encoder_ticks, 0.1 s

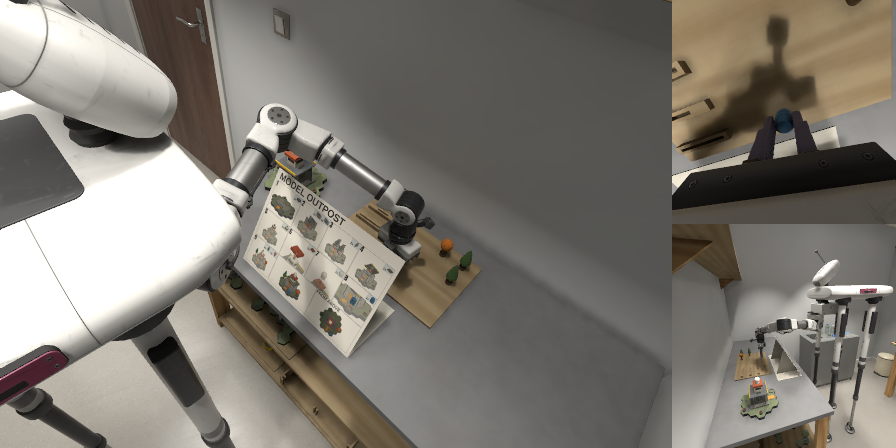R joints -36 101 106 108 86 70 -67, 706 -134 71, 3 -1 -100, -6 -100 1, 25. Torso joints 684. Base. Camera 105 -461 931, 49 46 -74, 74 -67 7
1643,3200,3253,3279,3021,2848,1286,25,684,0,0,2048

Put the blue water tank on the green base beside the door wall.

1548,3211,3236,3317,3011,2857,1340,20,683,0,0,2048
